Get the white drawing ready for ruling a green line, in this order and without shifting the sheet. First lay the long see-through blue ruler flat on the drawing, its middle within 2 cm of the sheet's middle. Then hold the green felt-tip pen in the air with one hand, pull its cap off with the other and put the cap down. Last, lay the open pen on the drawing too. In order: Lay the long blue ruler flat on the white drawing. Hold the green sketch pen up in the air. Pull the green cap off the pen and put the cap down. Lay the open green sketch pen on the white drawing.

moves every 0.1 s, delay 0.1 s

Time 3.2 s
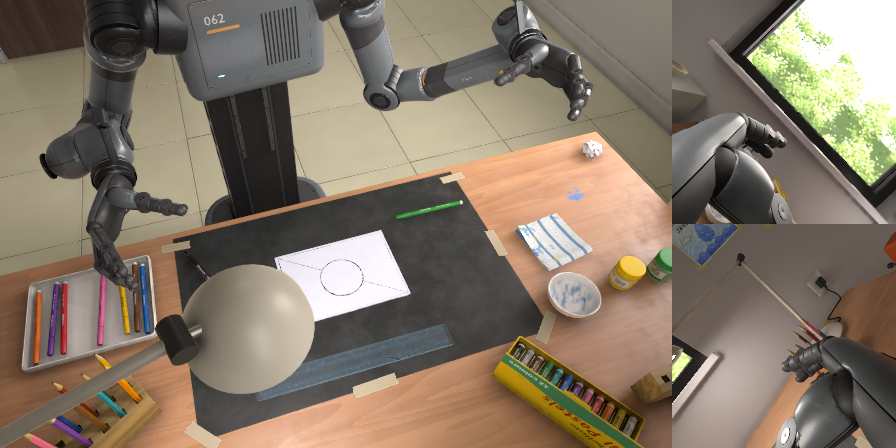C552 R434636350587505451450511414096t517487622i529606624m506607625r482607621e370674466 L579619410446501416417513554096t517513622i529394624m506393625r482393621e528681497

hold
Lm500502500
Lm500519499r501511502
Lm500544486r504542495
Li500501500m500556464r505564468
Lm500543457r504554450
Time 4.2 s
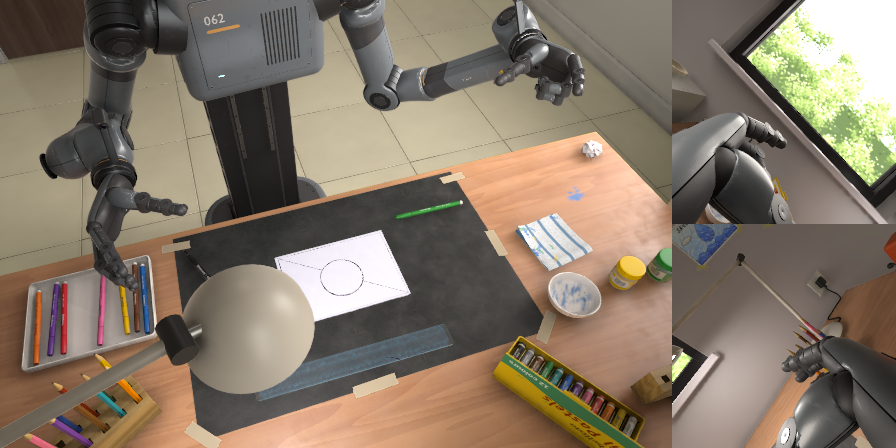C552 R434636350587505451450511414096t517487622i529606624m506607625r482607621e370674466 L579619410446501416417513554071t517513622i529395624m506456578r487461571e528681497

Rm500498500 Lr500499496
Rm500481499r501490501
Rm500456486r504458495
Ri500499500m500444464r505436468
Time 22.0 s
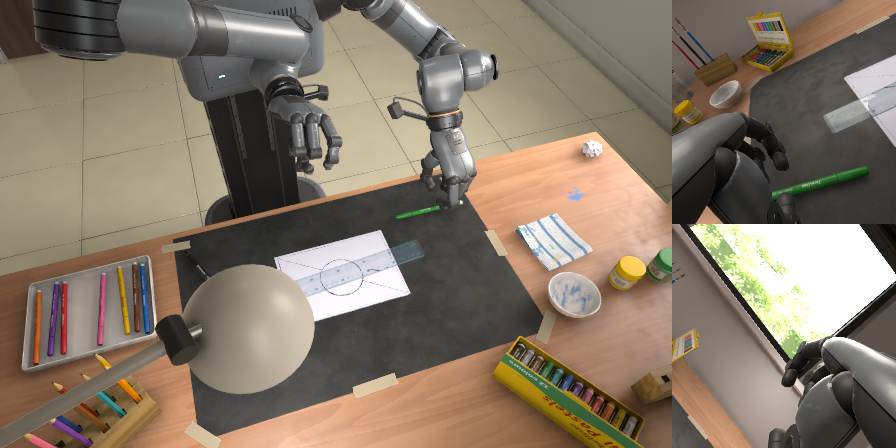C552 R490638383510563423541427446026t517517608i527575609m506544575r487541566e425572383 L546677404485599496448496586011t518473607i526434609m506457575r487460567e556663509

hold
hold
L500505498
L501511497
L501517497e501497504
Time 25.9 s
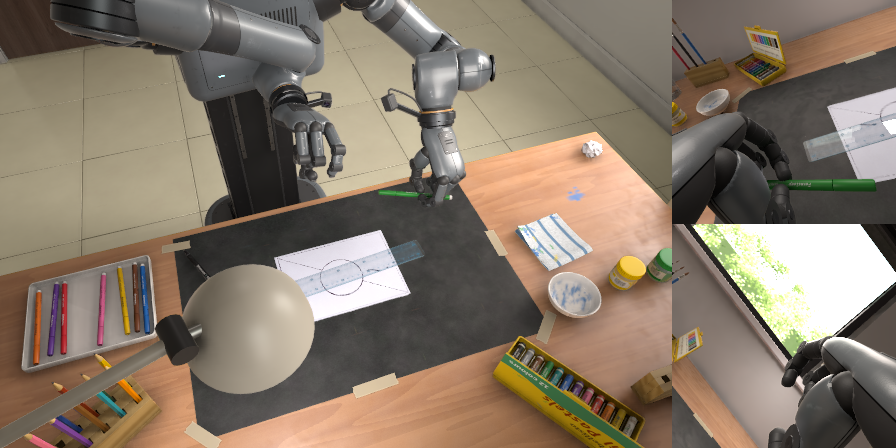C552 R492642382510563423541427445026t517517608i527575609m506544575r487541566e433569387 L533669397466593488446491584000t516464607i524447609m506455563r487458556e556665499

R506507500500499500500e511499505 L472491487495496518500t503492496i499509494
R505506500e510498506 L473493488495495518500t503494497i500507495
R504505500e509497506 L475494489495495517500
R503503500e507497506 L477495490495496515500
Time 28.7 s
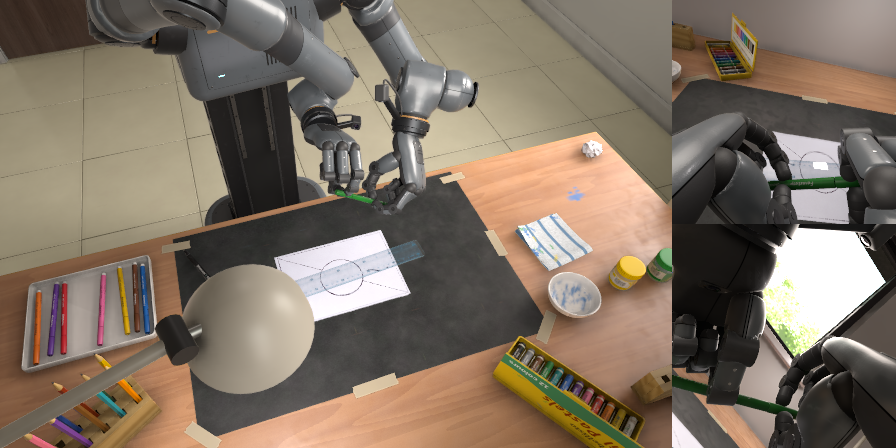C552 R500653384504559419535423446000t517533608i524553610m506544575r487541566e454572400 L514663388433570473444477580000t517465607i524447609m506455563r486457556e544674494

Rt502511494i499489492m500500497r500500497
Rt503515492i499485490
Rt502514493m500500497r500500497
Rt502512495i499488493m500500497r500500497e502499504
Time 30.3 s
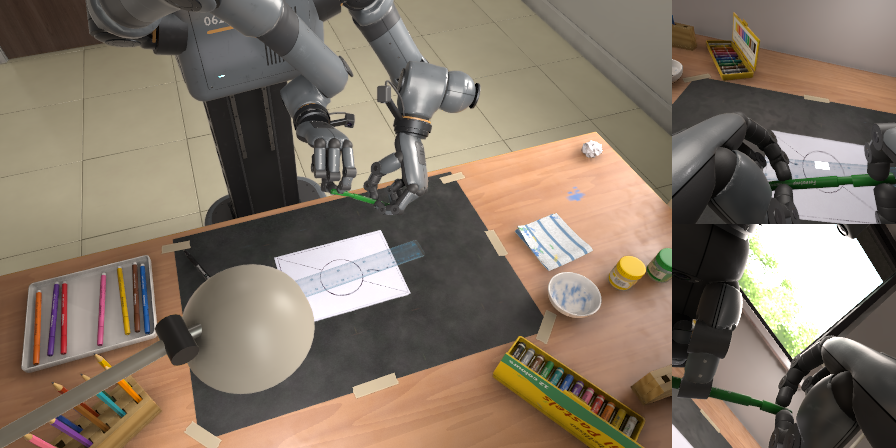C552 R496650382504558419535423447000t517534607i524552609m506545563r486542556e453565404 L515664388433570473444477580000t518465607i524447609m506455563r486457556e544675496

R492494498t502507497i500492495e497489507 L503502501t503489495i499511492
R494496498e497492504 L503502501t503493498i500508495
R496497499
R498498500
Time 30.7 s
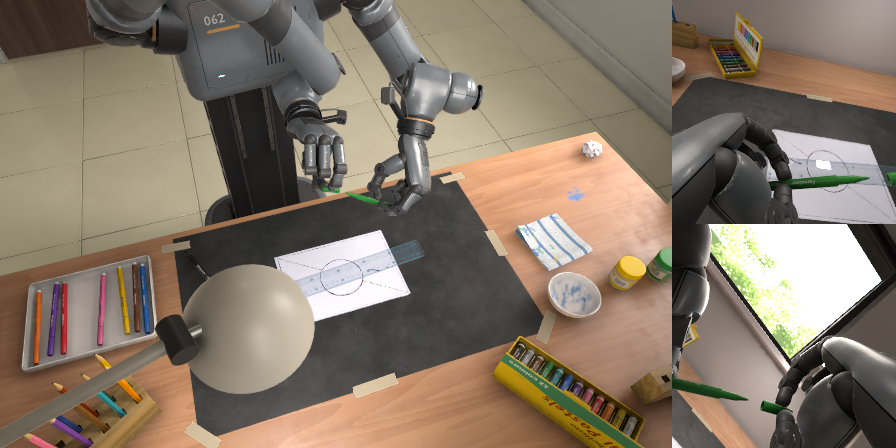C552 R493648382504558419535423447000t517534607i524552610m506545563r486543556e452562406 L517665388433570473444477580000t518465608i524447609m506455563r486457556e544674497

R499499500 L500500500t502493497
hold
hold
R497502500502500499500e498498500 L499500499501500499500
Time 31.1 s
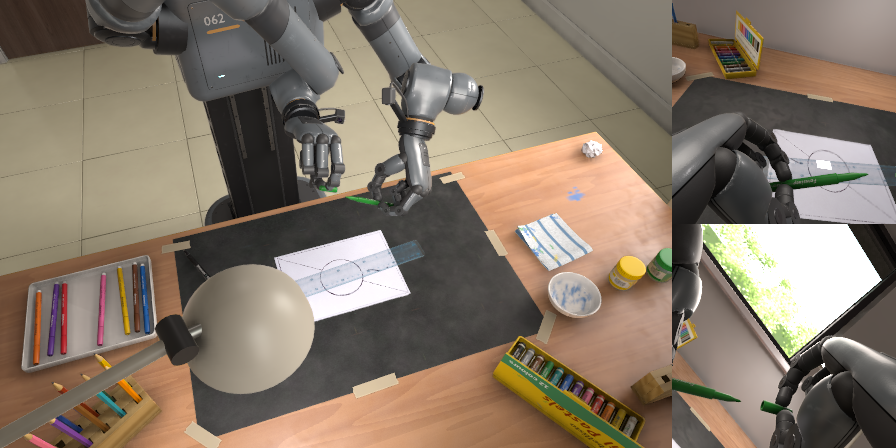C552 R493647382504558419535423447000t517534607i524552610m506545563r486543556e451561406 L517665388433570473444477580000t518465608i524447609m506455563r486457556e544674497

R494504500505500499500t501505498i499494496e495494501 L498500498501500497500t501494498i499506496
R488508498510501498500t501504498i499495496e490490500 L497500498501501496500t501495498i500505496
R482511498514501498500 L495499497502501494500t501496498r500500501
R478513498517501497500t501504499i500496497m500500501r500499501 L494500496503501492500i500504497m500500501
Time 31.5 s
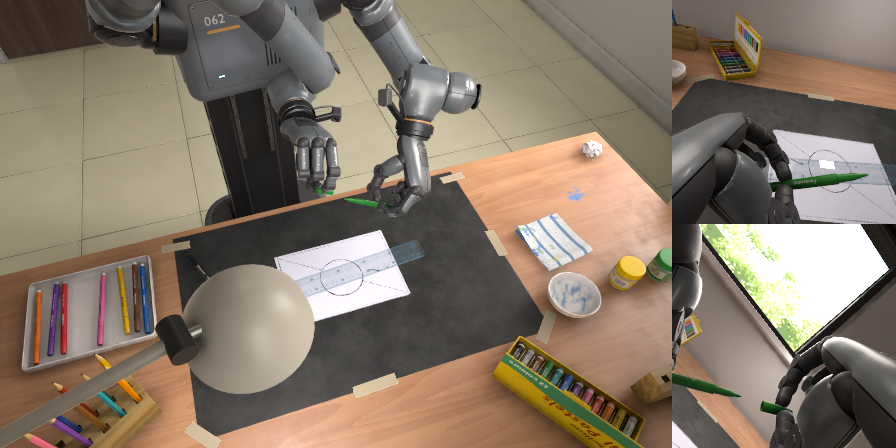C552 R489650381505566425533428438000t517533608i524552609m506545563r486543556e447558405 L516665388436573475444479580000t518465608i524447609m506455563r486457556e546673494

R476514497518502497500t501504499 L494500495503501491500r500500502
R476515496519502497500t501503499m500500502 L493500494503501490500m500500502r500501502
R476515496519502497500r500499501 L492501494504501489500t501497499e507495479
R476515496519502497500m500500502r500500502 L491502494504501489500m500500502
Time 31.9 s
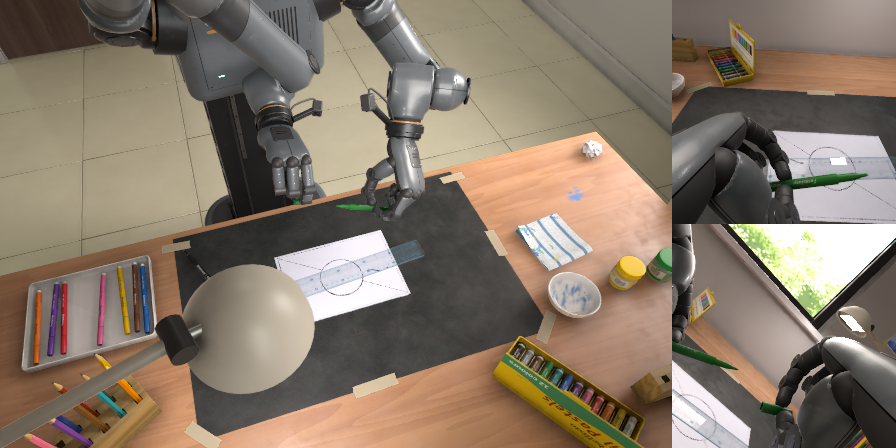C552 R480656381506582443529444423000t517533608i524552609m506545564r487542557e435556398 L514666386445581479442482580000t518466608i524447609m506455564r486457558e549671489

R476515496519501497500 L489503493504502489500i500504498r500500501
R476515496518501497500i500497498r500500501 L487505492504502489500t500497499e511488476
R475516496518502497500e446505490 L486507492504502489500e515483475
R475516496519502497500e443508493 L486509492503501489500e515481473
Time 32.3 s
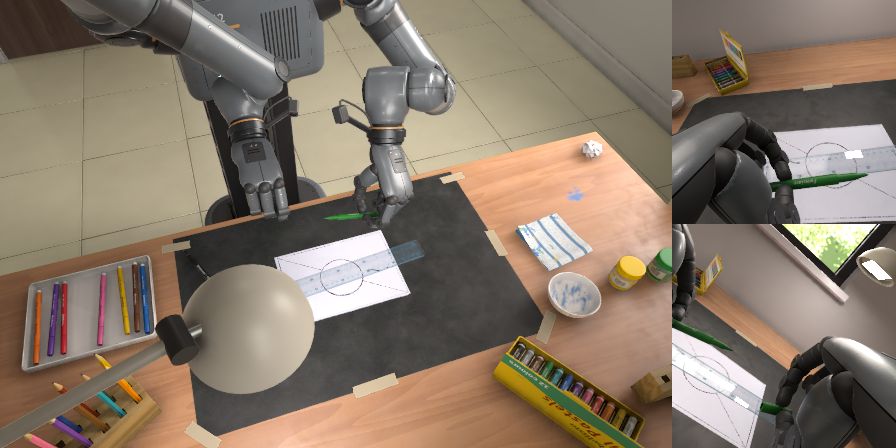C552 R470663380509594468525466409000t517533608i524552609m506545566r487542559e415555392 L510668383459590485442487580000t518466608i524447609m506455566r487458559e552668478

R475517496519502497500m500499501r500500501 L484511491503501489500m500501501e511481472
R476517496518501497500i500496498 L483512491503502489500r500501501e507482471
R477520497517501497500 L484512492504502491500e504483472
R483528497514501498500 L487511493503501493500e503483474
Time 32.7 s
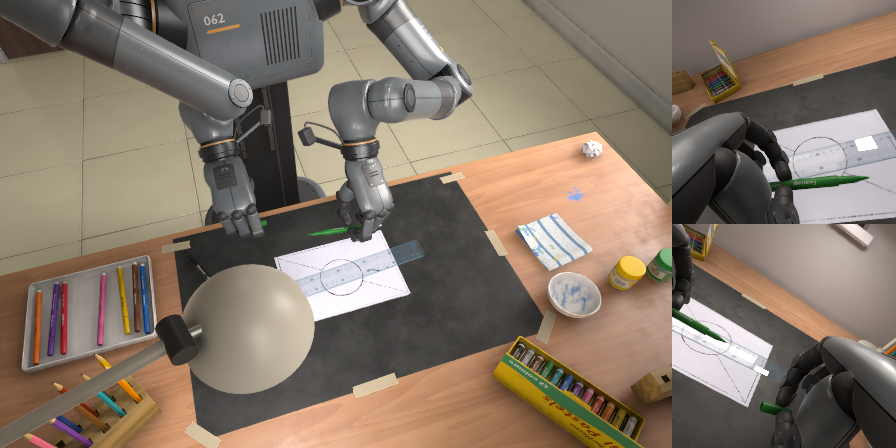C552 R459671380513599495522492403000t517533608i524552609m506544567r487542560e392559390 L503672379474596490442493581000t518466608i524447609m506456567r487458559e557660466

R489534498509501499500 L489510494502500494500e502484478
R496529499 L492508495501500495500e501488483
R500518500i500496497 L494505497501501497500e500491488
R500508501r500500499 L496502499
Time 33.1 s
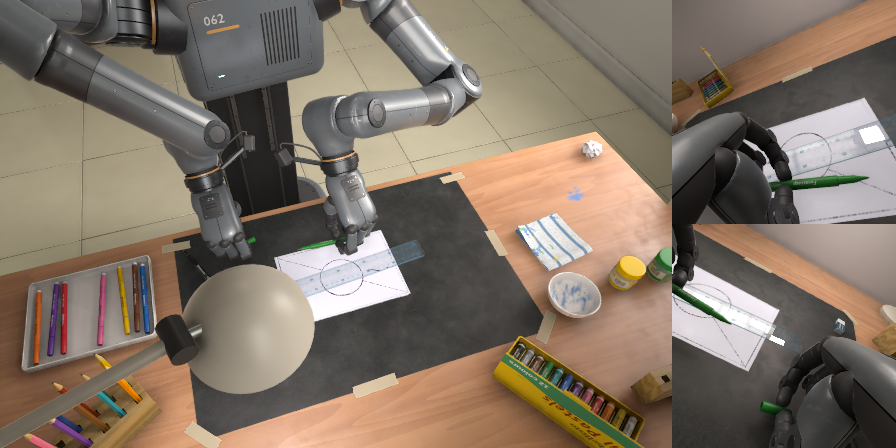C552 R454685379515599509521506402000t517533608i524552610m506544567r487542560e389568385 L498677376485599494442496581000t518466608i524447609m506456567r487459560e558652456

Ri500497498
R500500500r500499500 L500500500500500500500
hold
Re496502499
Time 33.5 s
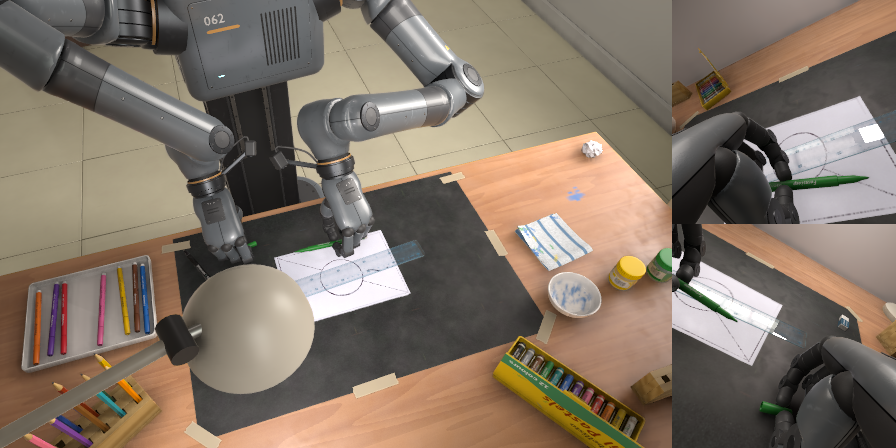C552 R454686380515599509521505402000t517533608i524552609m506544567r487542559e389568385 L498678376485599495442496582000t518466608i524447609m506456567r487459560e558652455

Re484512498
Re473522497
R499500499e469526499
Re470527500
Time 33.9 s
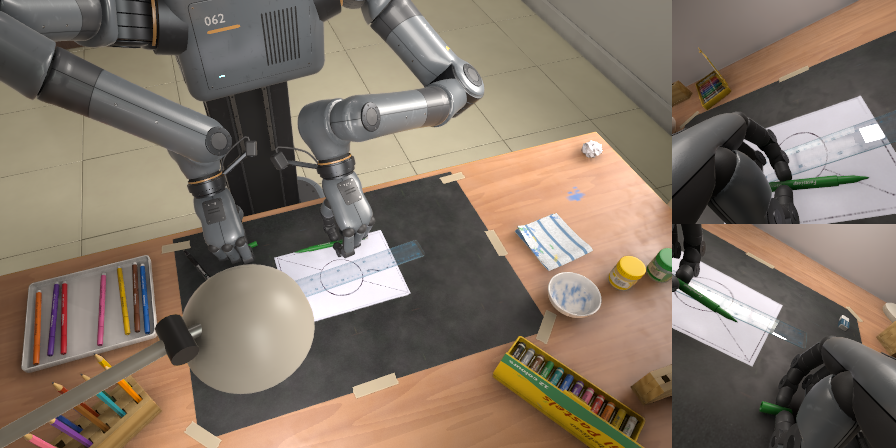C552 R454686380515599509520506402000t517533608i524552609m506544567r487541560e380576384 L498678376485599495442496582000t518466608i524447609m506456567r487459560e558652455

R499500500e473527502
Re476525503
Re478525504
Re481524504 L500499500
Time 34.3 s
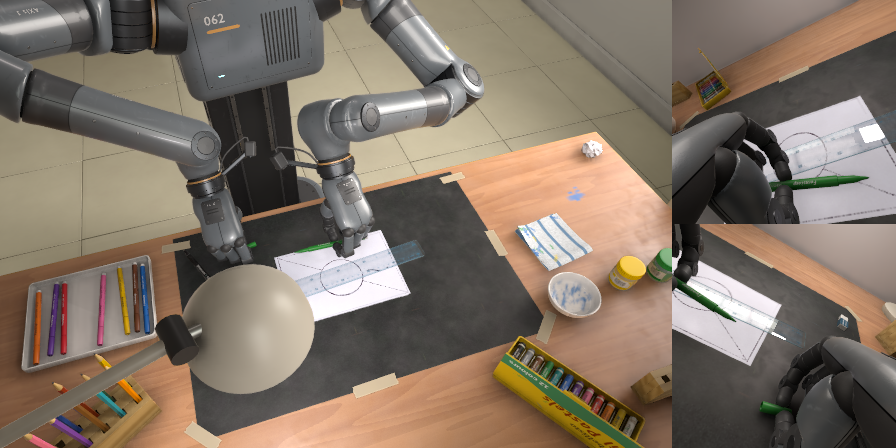C552 R454686380515599509521505402000t517533608i524552609m506544567r487541560e372584385 L498678376485599495442496582000t518466608i524447609m506456567r487459560e558652455

R499500500e483522505
Re486520505
Re487521505
R500500499e487522506
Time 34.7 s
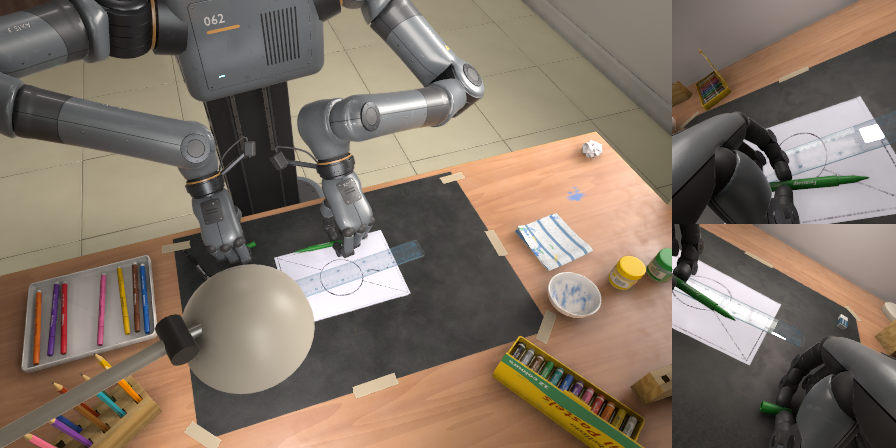C552 R454686380515599509521506402000t517533608i524552609m506544567r487541560e365594386 L498677376485599495442496582000t518466608i524447609m506456567r487459560e558652455

Re489521506
Re490520506
R499500500e490520507
Re491521507
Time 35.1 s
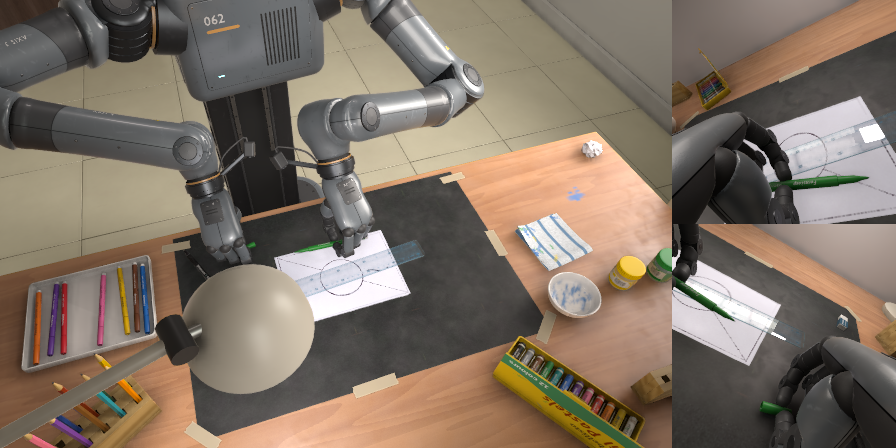C552 R454686379515599509521505402000t517533608i524552609m506544567r487541560e358605390 L498677376485599495442496582000t518466608i524447609m506456567r487459560e558652455

R500500500500500500500e492522507 Le500500500
Re490528509
R499501501i500496498e490525510
Ri500497498e493524510
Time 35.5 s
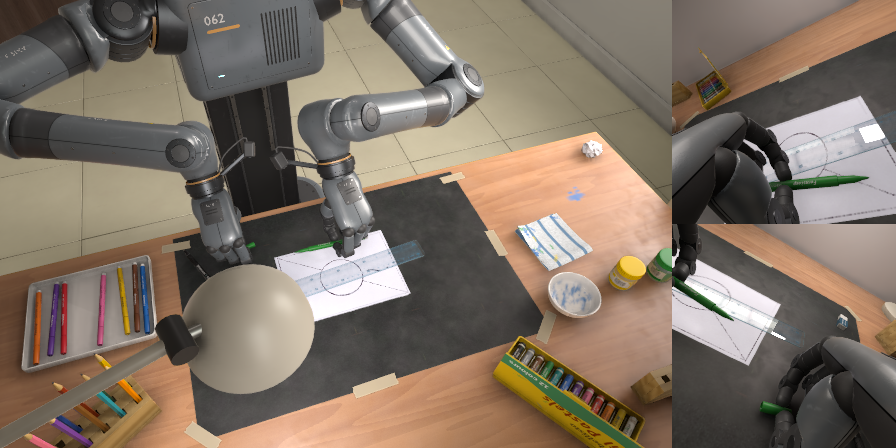C552 R454686379515599509521506402000t517533608i524552609m506544567r487541560e355615393 L498678376485599495442496582000t518466608i524447609m506456567r487459560e558652455

Re494526511
Re495528512
Re495528513
Re496531515
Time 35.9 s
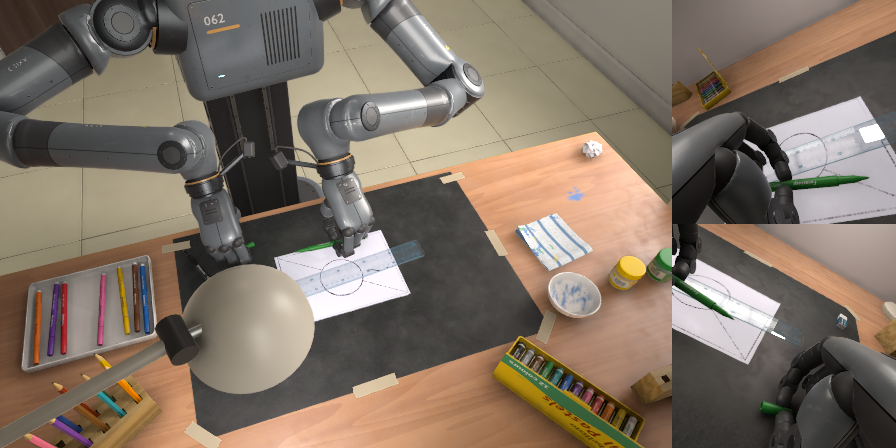C552 R454686380515598509521506402000t517533608i524552609m506544567r487541560e352626398 L498677376485599495442496582000t518466608i524447609m506456567r487459560e558652455

Re497535518
R499501500i500496498e501536520
Rt501502500i500498499e501530518
R500502500t500501500i500499500 L500501500500499500500e502495498
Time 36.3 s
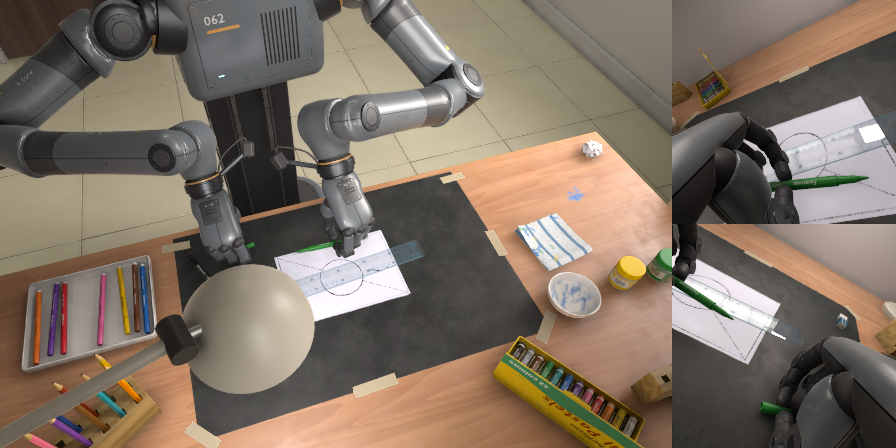C552 R454686380515598509521506402000t517533608i524552609m506544567r487541560e351640406 L498677376485599495442496582000t518466608i524447609m506456567r487459560e558652455

R500502500t500499500i500501500 Le504492497
Rt500498500i500502500 L500502500500499500500e504492496
Rt500497500i500503500 L500502500501498500500e503493496
Rt500497500i500504500 L501502501501497500500e502494496
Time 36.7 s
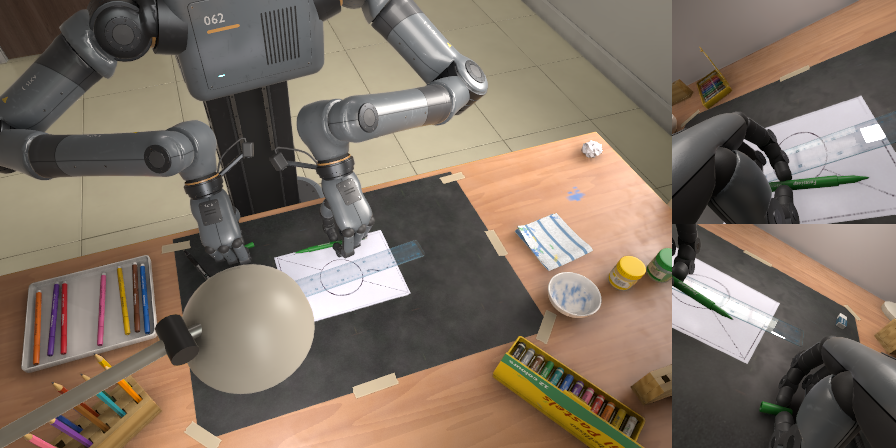C552 R454686379515598509521505402000t517532608i524552609m506544567r487541560e351641407 L498678376485599494441496581000t518466608i524447609m506456567r487459560e559650454

Rt500492500i501513500m500500503r500500502 L500503501500496500500e502494496
Rt500487501i502520500m500500505r500499504 L500504501500496500500e501494496
R500496500t500485501i502525499m500500506r500499505 L501504500501496500500e501494496
R500491500t500488502i502524497r500499504 L501504500501496500500e501495496
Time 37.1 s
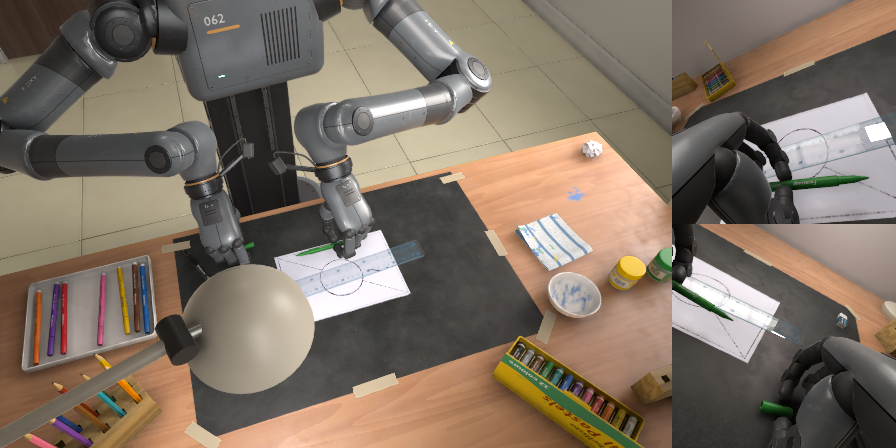C552 R454686380515598508521505402013t517524608i525564609m506544570r487541562e351641407 L498679377485599494437495578000t518466608i524447609m506456567r487459560e560647453

R498482500501500499500t500495500i501510499m500500503r500500503 L500505500501496500500e502495496
R493471500502499497500t500500499i500499501 L500505501501497501500e501495497
R487467500504496493500i499493502 L500505501500497500500e502495497
R480472501506494489500 L500505501500498500500e501495497
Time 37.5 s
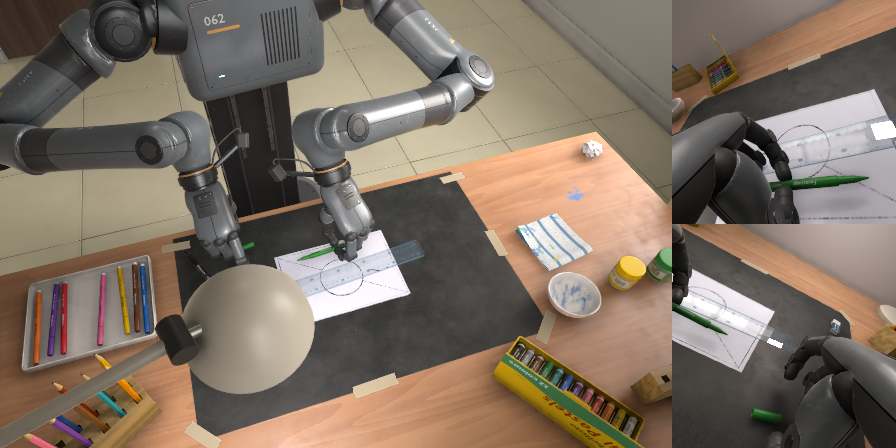C552 R453678379517598510521506402032t517514609i527583608m506544574r487540566e349637406 L498681377485599495433494574000t518466608i524447609m506456567r487459560e561645451

R478479501506494487500 L500504500500498500500e502494497
R479482501506493487500e475479547 L500503500e502494498
R479484500506493488500e483507549 L501503500e502495498
R476484499506494487500 L500503500e502494498
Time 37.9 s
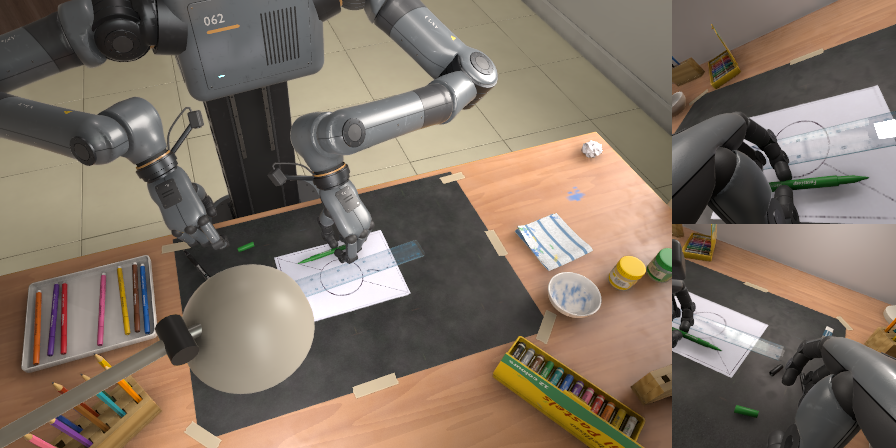C552 R445668380532592521532510406028t517515608i527577609m506544574r487540566e337622422 L498683377485599494431494572000t518466608i524447609m506456567r487459560e561642450

R474483498507494486500 L500503500e502493498
R473483499507494486500 Le502495499
R476485499507494487500
R482489500505495490500
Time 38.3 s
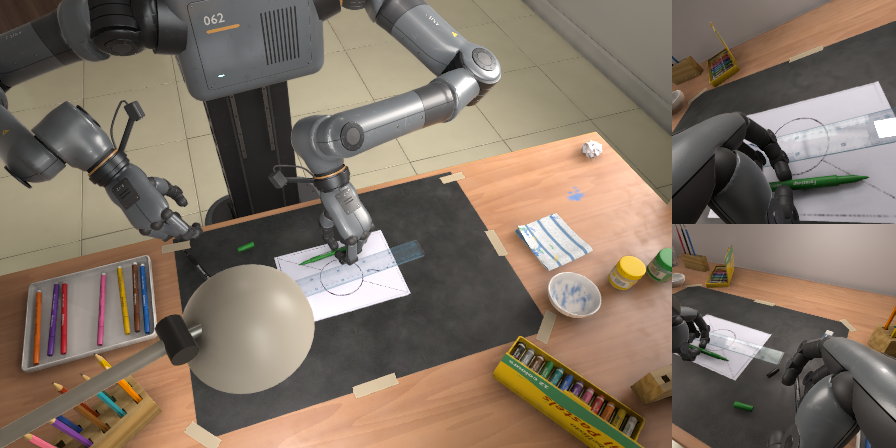C552 R433659380549580534543512411028t517515608i527577609m506544574r487540566e334634445 L498685377485599495431494572000t518466608i524447609m506456567r487459560e562640449

R489493500503496493500
R494496500502498496500
hold
hold
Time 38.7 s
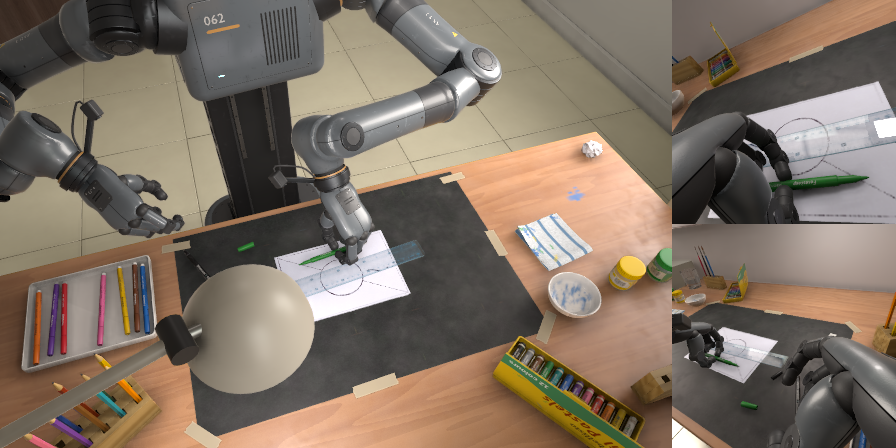C552 R429656380554574540548511413028t517515608i527577609m506544574r487540566e335637448 L498685377485599495431494572000t518466608i524447609m506456567r487459560e562640449

hold
hold
L500501500t500498499i500502498
Lt500499500i500501500e502494498
Lt500501500i500499500
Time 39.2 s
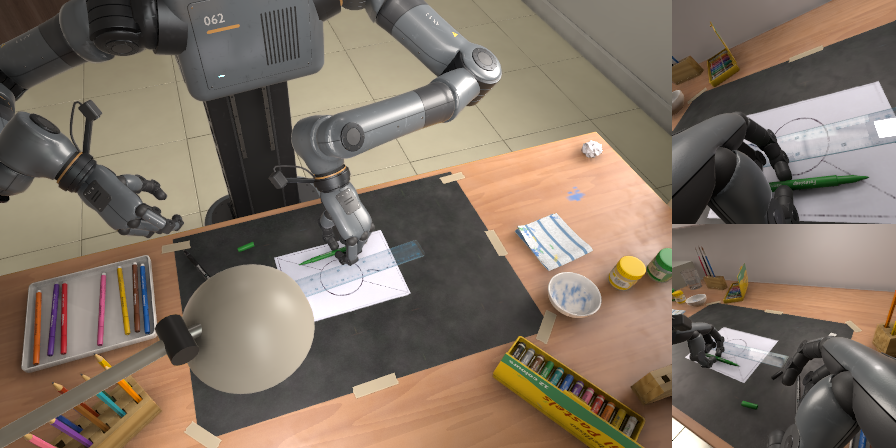C552 R429656380554574540548511413028t517515608i527577609m506544574r487540566e335637447 L498685377485599495431494572000t517466608i525446609m506456567r487459560e562639449

Lt500502500i500498500
Lt500503500i500498500
Lt500503500i500497500
Lt500507501i501491500m500500503r500501503e501496498
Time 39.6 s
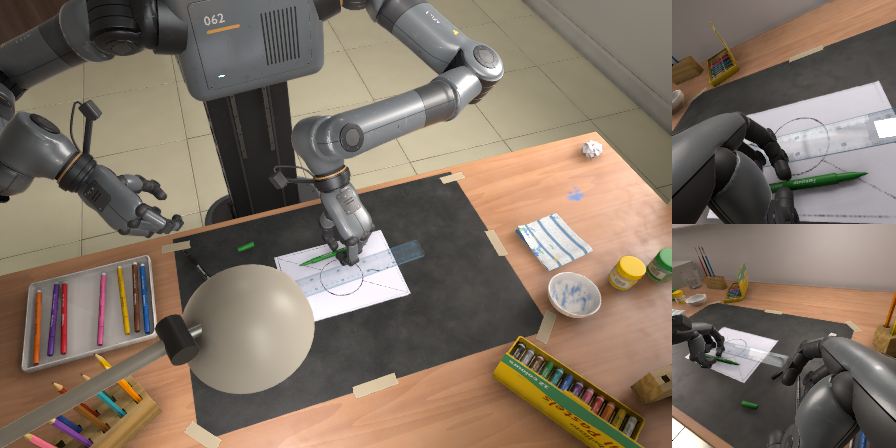C552 R429656380554574540548511413028t517515608i527577609m506544574r487540566e335637447 L498685377485599494431494572001t517468608i525445609m506456567r487459560e563638448

L500498500t500511500i501486500m500500505r500501505
L500492500t500513500i502483500m500500506r500501505
L500485501t500510499i501486500m500500505r500500504
L504475504499502503500t500507500
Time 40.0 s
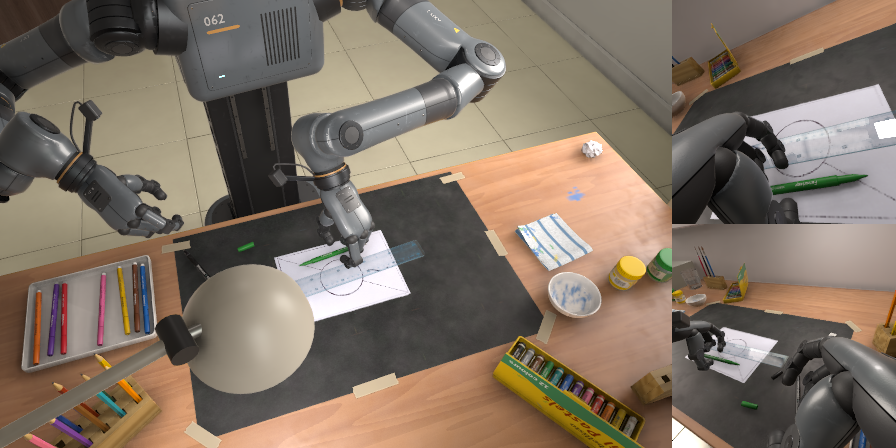C552 R429656380554574540548511413028t517515608i527577609m506544574r487540566e335637447 L498682377485599494431494572023t517481608i526427609m506457573r487460565e563636447

L509467508497503507500t500503500
L514469513494505510500
L518476517493506513500
L519481520492507515500
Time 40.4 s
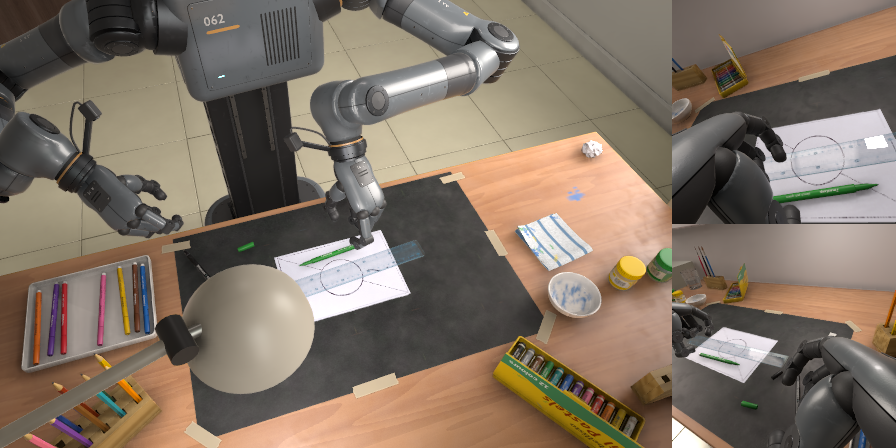C552 R429656380554574540548511413028t517515608i527577609m506544574r487540566e335637447 L502670381474596489436491576028t517484608i527423609m506457574r487460566e570631455

L519482519492507515500e521487564
L519482519492507515500e514483565
L518482519492507515500e509475565
L517483518492507514500e504469561
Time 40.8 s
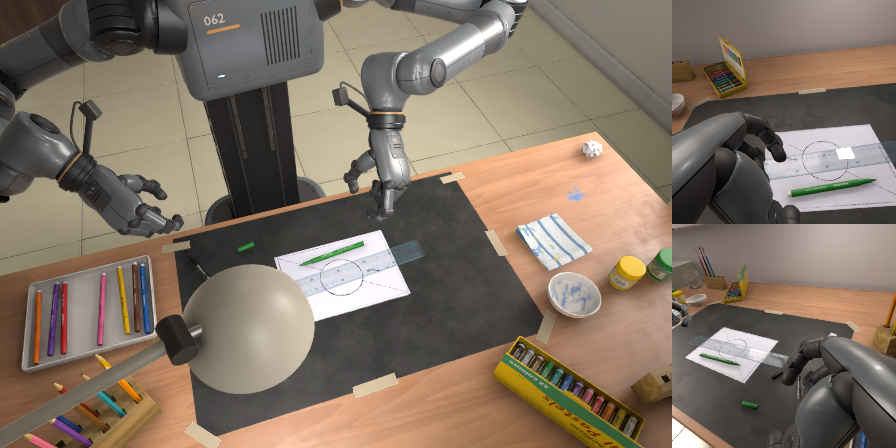C552 R429656380554574540548511413028t517515608i527577609m506544574r487540566e335637447 L510662389452586482446488584028t517484608i527423609m506457574r487460566e579625482

L515485515493506513500e499464550
L511489510495504510500e496471533
L508493505497503506500
L504497502
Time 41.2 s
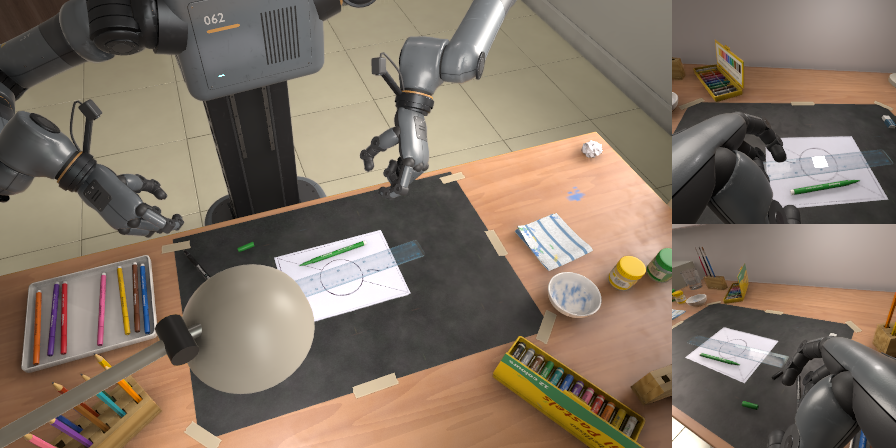C552 R429656380554574540548511413028t517515608i527577609m506544574r487540566e335637447 L515655395437575479456488589028t517484608i527423609m506457574r487460566e578610504

L501499500499500501500
hold
hold
hold
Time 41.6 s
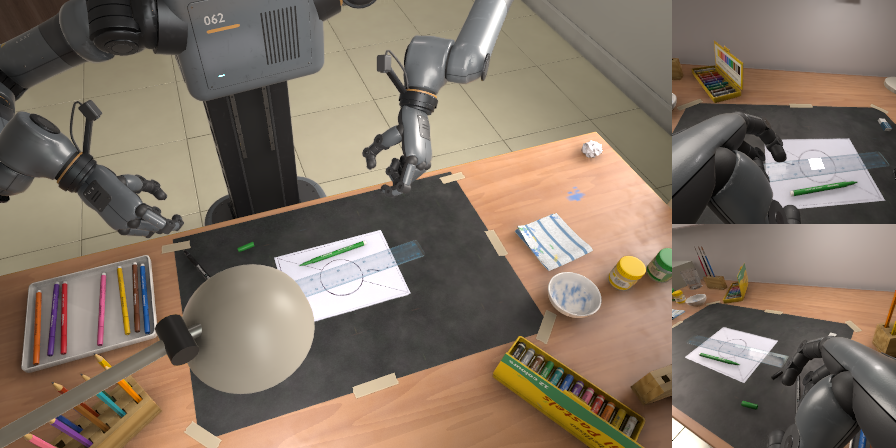C552 R429656380554574540548511413028t517515608i527577609m506544574r487540566e335637448 L516655395437574478456489589028t517484608i527423609m506457574r487460566e578609505

hold
hold
hold
hold
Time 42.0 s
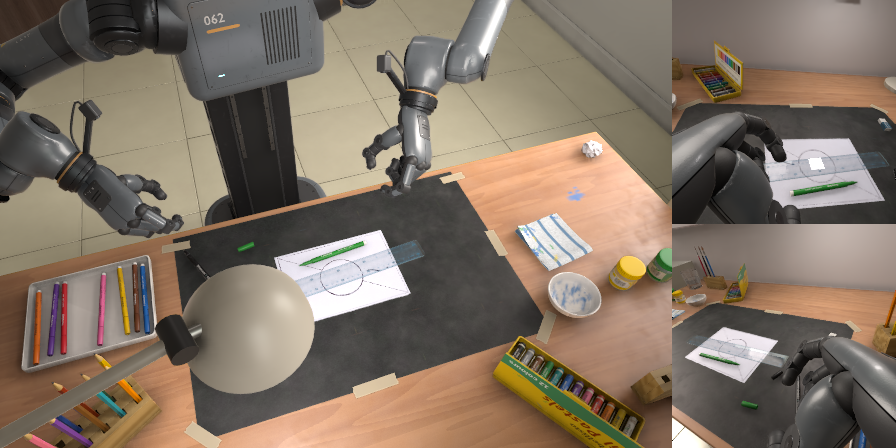C552 R429656380554574540548511413028t517515608i527577609m506544574r487540566e335637447 L516655395437574478456489589028t517484608i527423609m506457574r487460566e578609505

hold
hold
hold
hold
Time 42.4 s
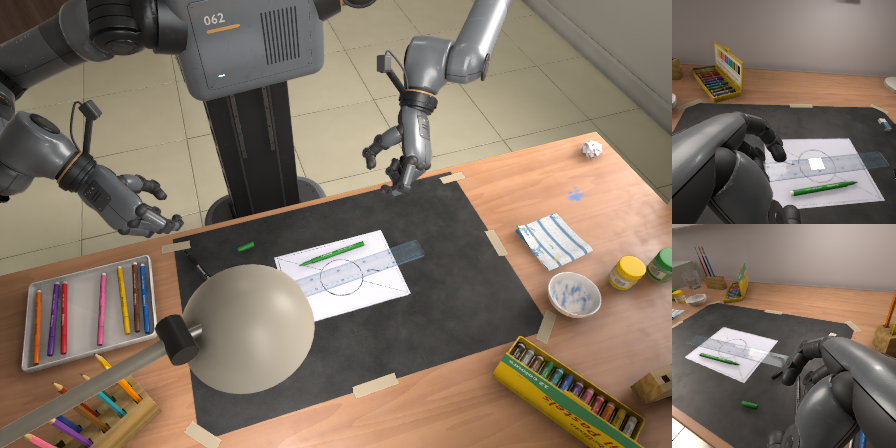C552 R429656380554574540548511413028t517515608i527577609m506544574r487540566e335637447 L516655395437574478456489589028t517484608i527423609m506457574r487460566e578609505

done
